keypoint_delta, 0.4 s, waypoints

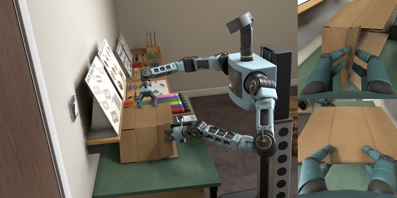R -94 803 1901, 0 66 -75, -100 0 1, 70, tips 21 -42 131, 19 44 131, -19 42 131, -19 -43 132. L 5 841 1577, -69 40 60, 72 35 60, 0, tips 18 13 131, 19 -1 128, -19 -7 129, -19 6 130. Base. Camera 1756, -4 37 93, 99 11 0

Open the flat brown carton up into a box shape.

R500480450505500500495500500t495496499i500499500m500500501r500502500 L486518440519449540517459540t501479489i500517490m500529482r500472482 B500500500
